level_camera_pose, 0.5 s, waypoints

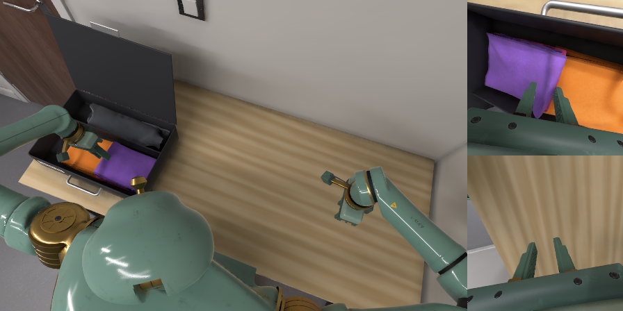R 314 846 221, 0 100 1, 36 -1 93, 30. L -427 971 439, 33 93 -13, -87 36 35, 30. Base. Camera 1838, 2 91 41, 100 -2 0
R578711305500600501536499593030 L393743360533593487413536535030 B500500500

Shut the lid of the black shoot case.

R579712305 L390727362530595491419530550030
